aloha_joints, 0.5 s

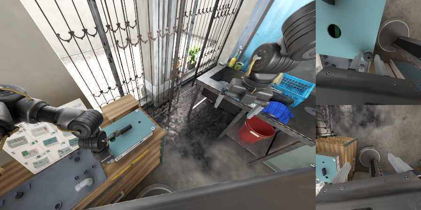R joints 145 54 -126 139 -75 28 -156, 358 -350 431, 0 0 -100, -58 -81 0, 110. L joints 87 28 -117 133 -70 -21 -50, 344 206 159, 0 0 -100, -88 -48 0, 37. Torso joints 895. Base. Camera 128 -12 769, 66 -10 -74, -15 -99 0
[1.511, 0.492, -2.047, 2.316, -1.220, -0.374, -0.873, 0.33, 2.531, 0.944, -2.202, 2.424, -1.304, 0.486, -2.718, 1.00, 0.895, 0.000, 0.000, 0.000]

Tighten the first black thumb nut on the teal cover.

[1.501, 0.495, -2.031, 2.315, -1.235, -0.375, 0.263, 0.33, 2.530, 0.944, -2.202, 2.425, -1.304, 0.486, -2.718, 1.00, 0.895, 0.000, 0.000, 0.000]
